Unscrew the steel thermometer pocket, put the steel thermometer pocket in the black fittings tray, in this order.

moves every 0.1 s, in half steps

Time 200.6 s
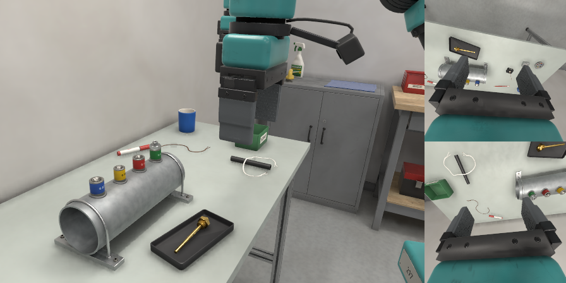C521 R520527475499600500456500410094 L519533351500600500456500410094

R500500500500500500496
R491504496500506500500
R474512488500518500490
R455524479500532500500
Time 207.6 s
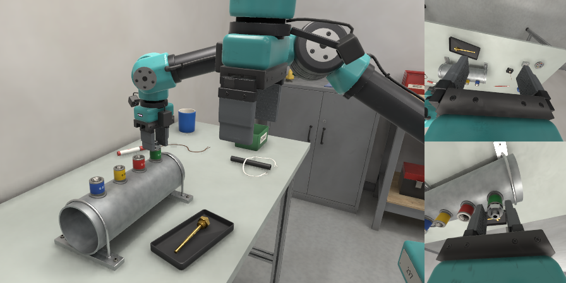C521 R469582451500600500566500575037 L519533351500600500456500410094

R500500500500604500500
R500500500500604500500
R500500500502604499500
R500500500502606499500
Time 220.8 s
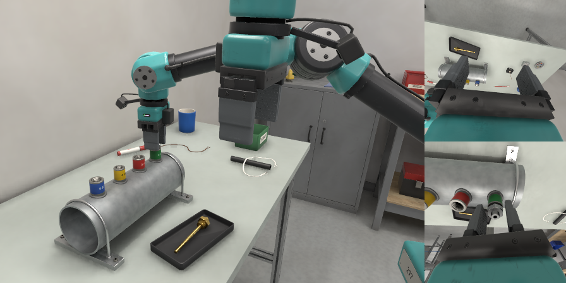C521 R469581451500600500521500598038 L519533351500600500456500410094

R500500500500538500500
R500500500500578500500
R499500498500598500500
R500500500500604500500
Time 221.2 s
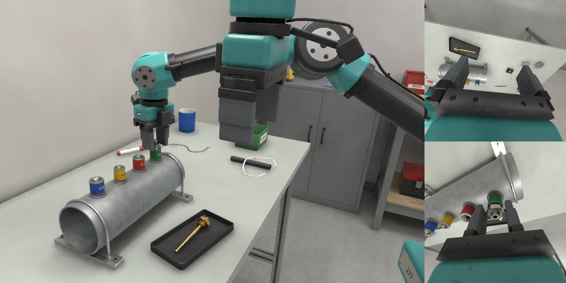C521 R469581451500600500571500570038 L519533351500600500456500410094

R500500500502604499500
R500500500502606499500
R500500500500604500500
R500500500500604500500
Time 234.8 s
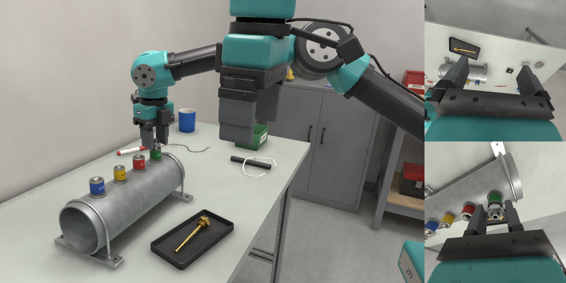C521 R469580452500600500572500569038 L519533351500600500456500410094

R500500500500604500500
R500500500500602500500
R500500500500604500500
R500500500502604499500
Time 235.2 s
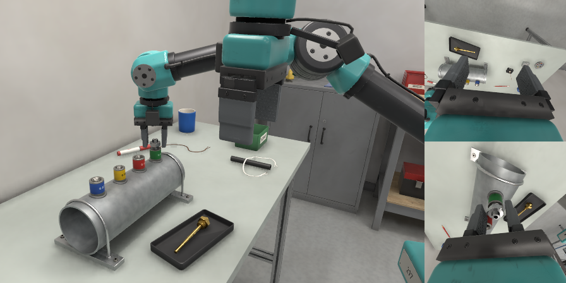C521 R469580452500600500600500498038 L519533351500600500456500410094

R500500500502604499500
R499500498500604500500
R500500500500604500500
R500500500500604500500
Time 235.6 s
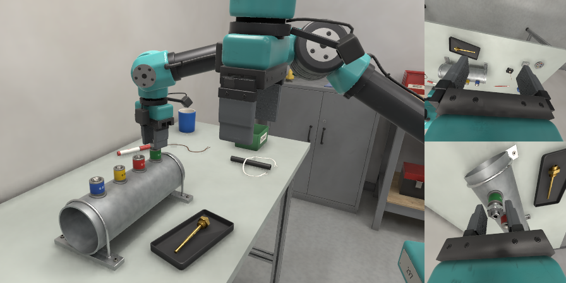C521 R469580451500600500568500427038 L519533351500600500456500410094

R500500500500606500500
R500500500500604500500
R500500500500604500500
R500500500500604500500
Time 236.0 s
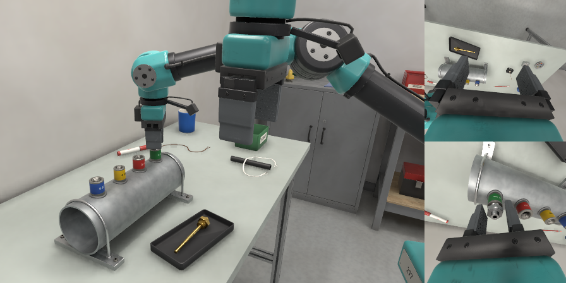C521 R469580451500600500495500400038 L519533351500600500456500410094

R500500500502604499500
R500500500502602499500
R500500500500604500500
R500500500500604500500
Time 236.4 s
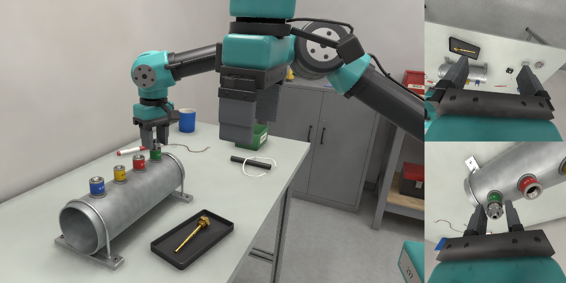C521 R469580451500600500425500434038 L519533351500600500456500410094

R500500500500604500500
R500500500500604500500
R501500502500604500500
R500500500500606500500
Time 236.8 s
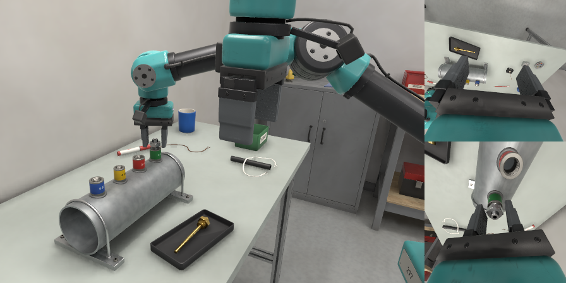C521 R469580452500600500400500507038 L519533351500600500456500410094

R500500500500604500500
R500500500500596500500
R500500500502584499500
R500500500502558499500
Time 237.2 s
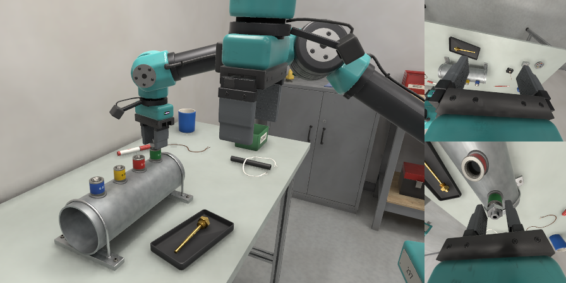C521 R469580452500600500423500564038 L519533351500600500456500410094

R500500500500524500500
R500500500
R500500500500500500485
hold
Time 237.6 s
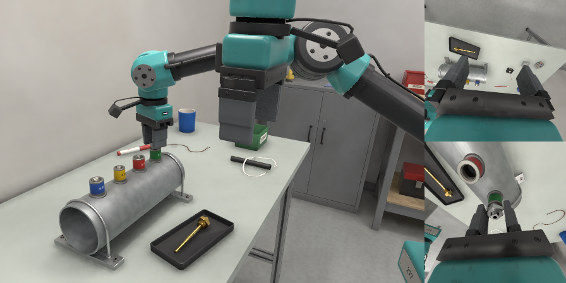C521 R469580452500600500431500572028 L519533351500600500456500410094

hold
R500500500
hold
R500500500500500500494
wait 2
R500500500500456500500
R500500500500412500500
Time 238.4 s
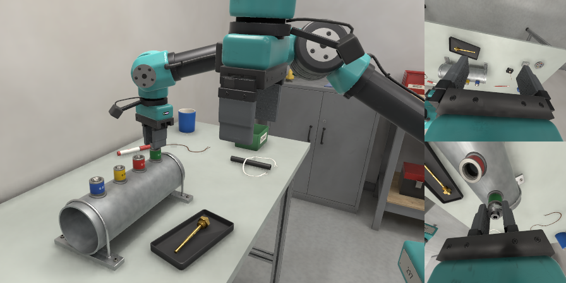C521 R469580451500600500422500562027 L519533351500600500456500410094

R500500500498396501500
R500500500498394501500
R500500500498398501500
R500500500498396501500
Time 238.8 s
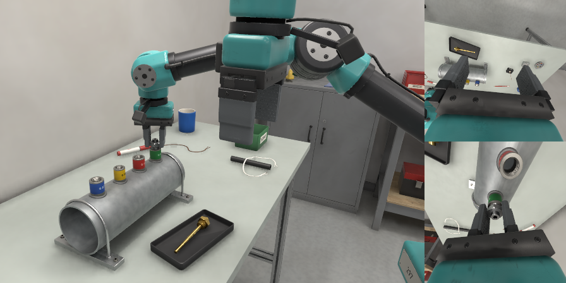C521 R469580451500600500401500488027 L519533351500600500456500410094

R500500500498396501500
R500500500500396500500
R500500500500396500500
R500500500498396501500
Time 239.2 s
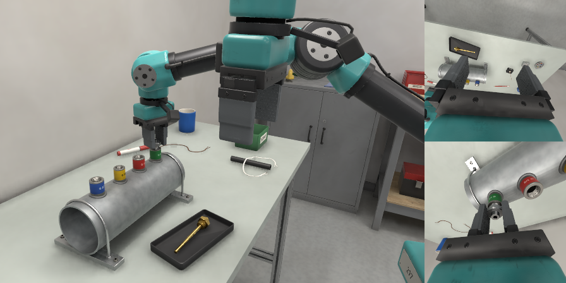C521 R469580452500600500439500421027 L519533351500600500456500410094

R500500500498394501500
R500500500500396500500
R500500500500394500500
R500500500498394501500
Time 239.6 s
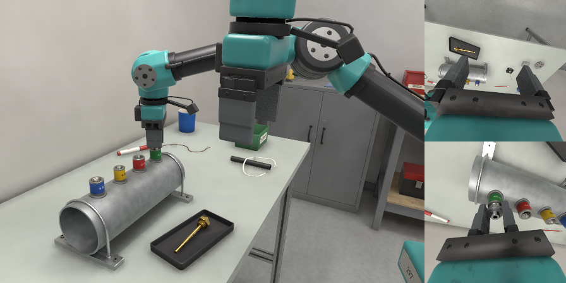C521 R469580452500600500515501401027 L519533351500600500456500410094

R500500500498396501500
R500500500499396498500
R500500500499396498500
R500500500498396501500
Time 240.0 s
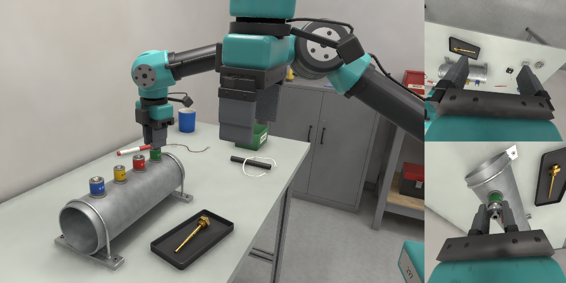C521 R469580452500600500580500440027 L519533351500600500456500410094

R500500500498394501500
R500500500500394500500
R500500500500398500500
R500500500499398498500
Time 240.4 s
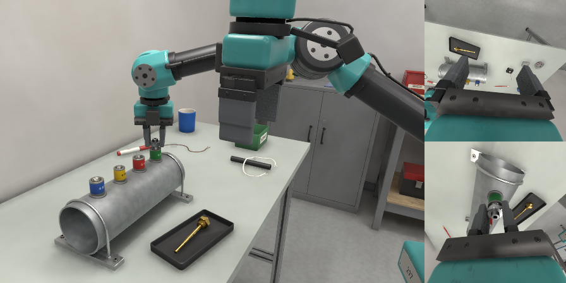C521 R469580452500600500600500506027 L519533351500600500456500410094

R500500500500394500500
R500500500498396501500
R500500500498396499500
R500500500500404500500
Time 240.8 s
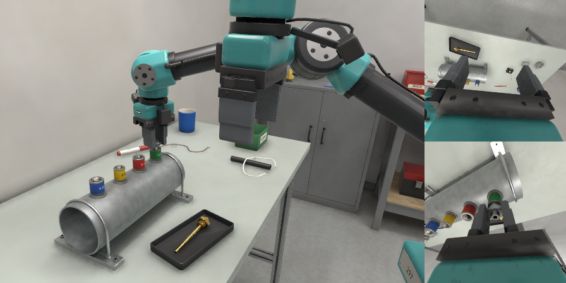C521 R469580452500600500566500575027 L519533351500600500456500410094

R500500500500418500511
R500500500500450500500
R500500500500480500500
hold
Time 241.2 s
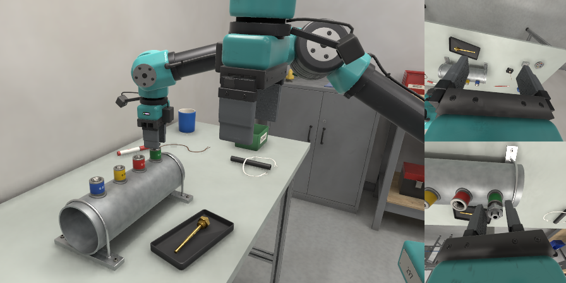C521 R469580452500600500521500598038 L519533351500600500456500410094

R500500500500504500500
R500500500500538500500
R500500500500578500500
R500500500500598500500
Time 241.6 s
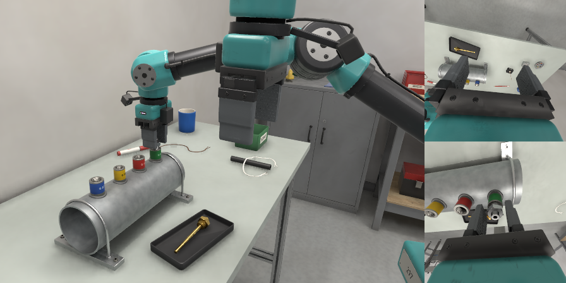C521 R469580452500600500548500588038 L519533351500600500456500410094

R500500500500604500500
R500500500500604500500
R500500500500606500500
R500500500502606499500
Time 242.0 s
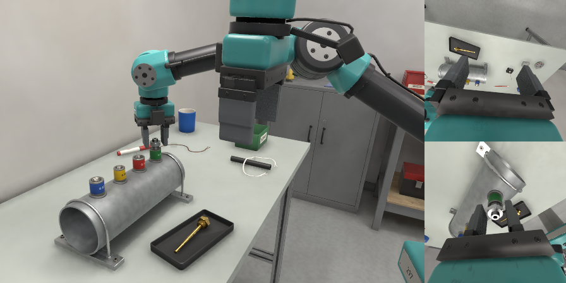C521 R469580452500600500596500528038 L519533351500600500456500410094

R500500500502606499500
R499500498500606500500
R500500500500604500500
R500500500500604500500
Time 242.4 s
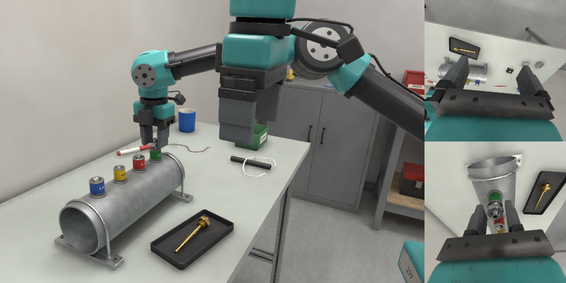C521 R469580451500600500586500450038 L519533351500600500456500410094

R500500500500604500500
R500500500500604500500
R500500500500604500500
R500500500500604500500
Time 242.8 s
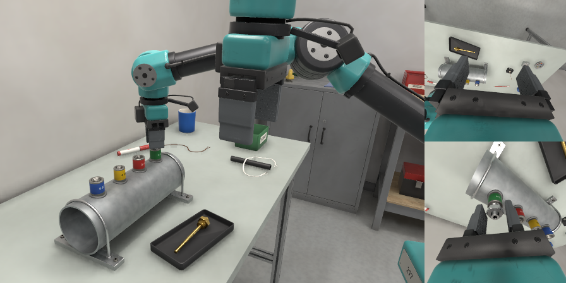C521 R469580451500600500525500403038 L519533351500600500456500410094

R500500500500604500500
R500500500500604500500
R500500500499604498500
R500500500499604498500
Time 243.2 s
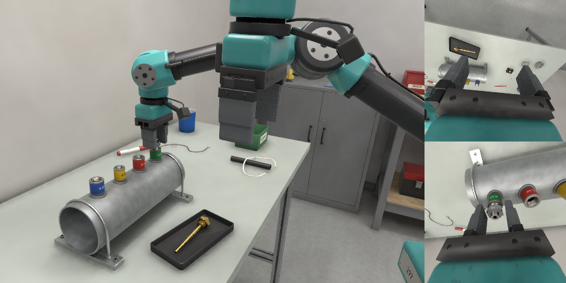C521 R469580451500600500448500415038 L519533351500600500456500410094

R500500500502602499500
R500500500502604499500
R500500500500606500500
R500500500500604500500
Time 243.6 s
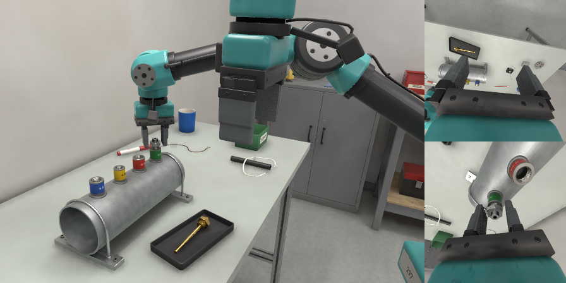C521 R469580451500600500405500467038 L519533351500600500456500410094

R500500500500604500500
R500502500502604499500
R500500500502598499500
R500500500500584500500
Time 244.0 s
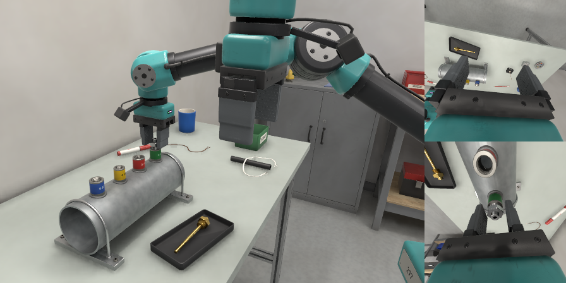C521 R469580451500600500415500552038 L519533351500600500456500410094

R500500500500556500500
R500500500500524500500
hold
R500500500500500500485
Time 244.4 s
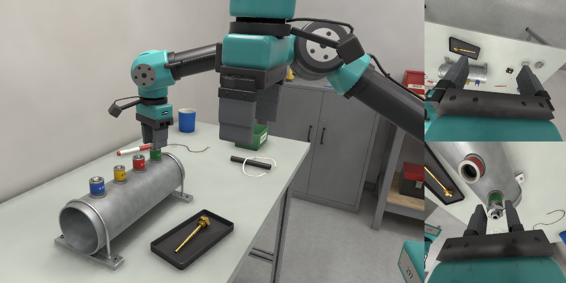C521 R469580451500600500431500572038 L519533351500600500456500410094

hold
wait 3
R500500500500500500494
hold
hold
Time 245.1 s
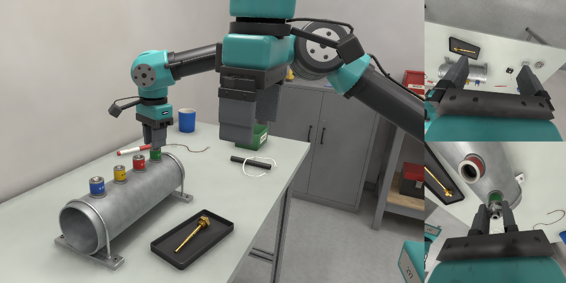C521 R469580451500600500431500572027 L519533351500600500456500410094

R500500500500456500500
R500500500500412500500
R500500500500396500500
R500500500498396501500
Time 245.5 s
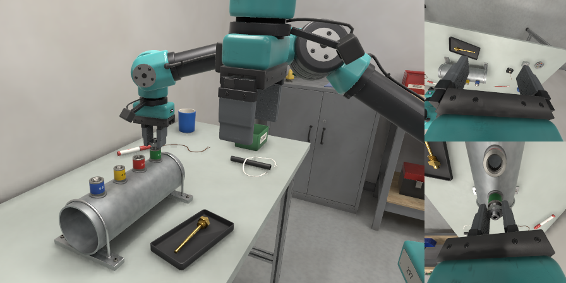C521 R469580451500600500404500528027 L519533351500600500456500410094

R500500500498394501500
R500500500498396501500
R500500500498398501500
R500500500498396501500
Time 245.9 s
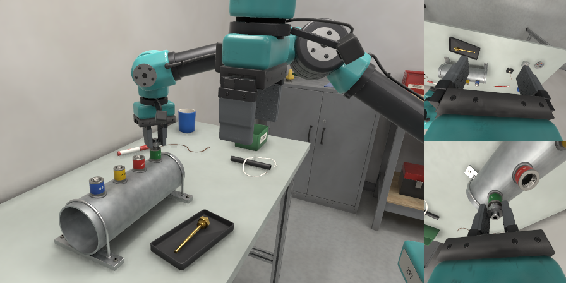C521 R469580451500600500418500442027 L519533351500600500456500410094

R498500501500396500500
R498500501500396500500
R498500501498396501500
R498500501498396501500
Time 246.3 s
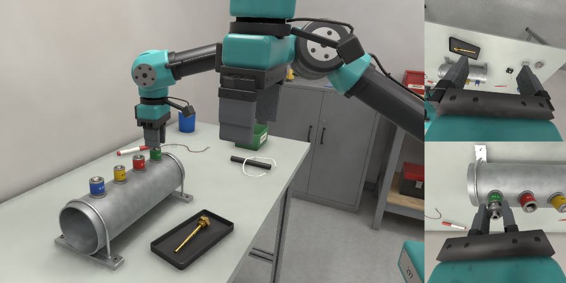C521 R469580452500600500475500403027 L519533351500600500456500410094

R498500501498398501500
R498500501498398501500
R498500501498396501500
R498500501498394501500
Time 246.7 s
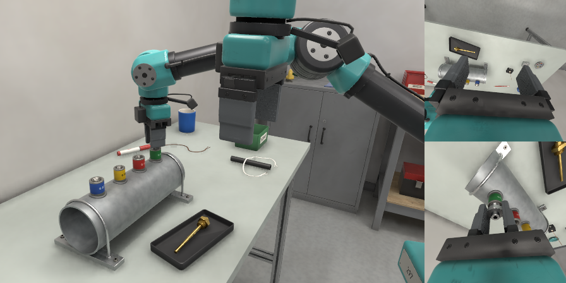C521 R469580452500600500560500420027 L519533351500600500457500410094

R499500498498394501500
R499500498498396501500
R499500498498398501500
R499500498498398501500
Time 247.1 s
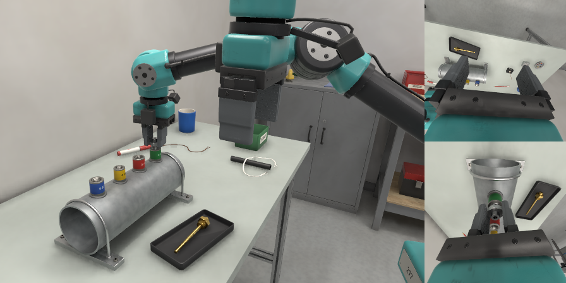C521 R469580452500600500599500486027 L519533351500600500456500410094

R499500498498396501500
R499500498498394501500
R499500498498396501500
R499500498498394501500
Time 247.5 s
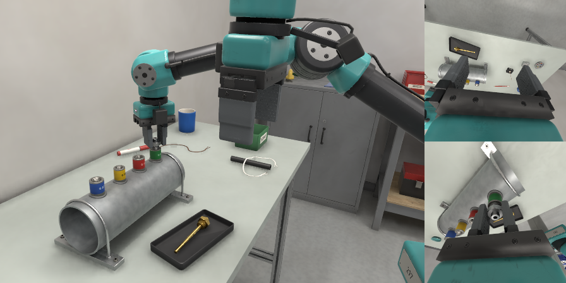C521 R469580452500600500579500561027 L519533351500600500456500410094

R500500500498396501500
R500500500498404499500
R500500500499420498511
R500500500500448500500
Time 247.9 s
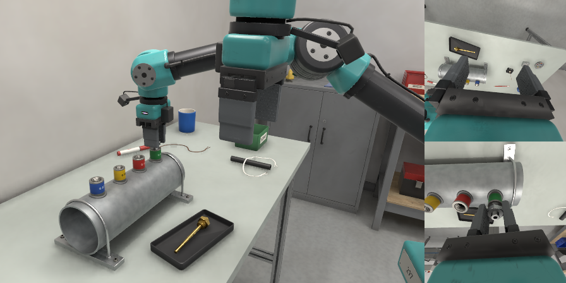C521 R469580452500600500529500596028 L519533351500600500457500410094

hold
hold
R500500500500504500500
R500500500500536500500
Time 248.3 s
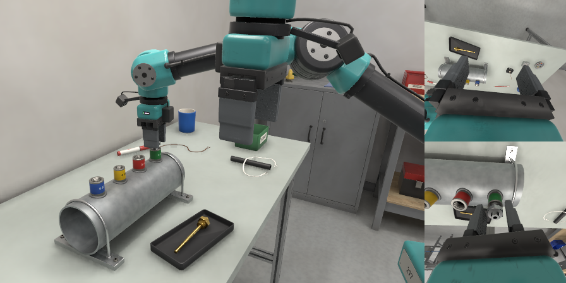C521 R469580452500600500522500598038 L519533351500600500456500410094

R500500500500578500500
R500500500500598500500
R500500500500602500500
R500500500500604500500
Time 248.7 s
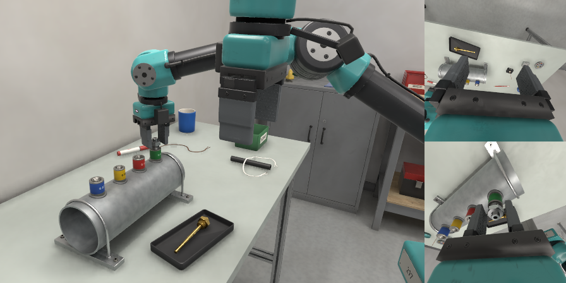C521 R469580452500600500584500554038 L519533351500600500456500410094

R500500500500606500500
R500500500502604499500
R500500500502604499500
R499500498500606500500
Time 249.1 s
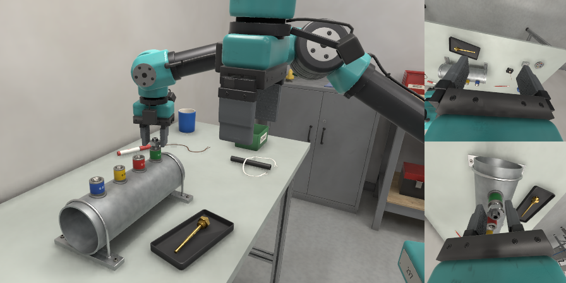C521 R469580452500600500599500488038 L519533351500600500456500410094

R500500500500606500500
R500498500500604500500
R500500500500602500500
R500500500500604500500
